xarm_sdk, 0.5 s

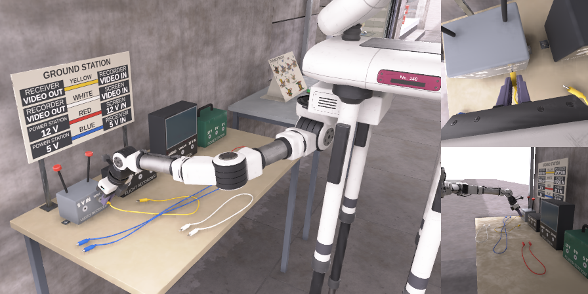R 830 376 59, 51 0 -86, 0 -100 -1, 11. Base. Camera -101 1159 785, 47 -78 -41, -85 -52 2
arm.set_servo_cartesian([830.1, 375.7, 58.9, -179.7, -30.5, -0.4])
arm.set_gripper_position(88)
base.move(0.0, 0.0, 0.0)

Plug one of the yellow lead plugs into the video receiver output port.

arm.set_servo_cartesian([843.7, 375.4, 58.8, -179.8, -30.8, -0.4])
arm.set_gripper_position(0)
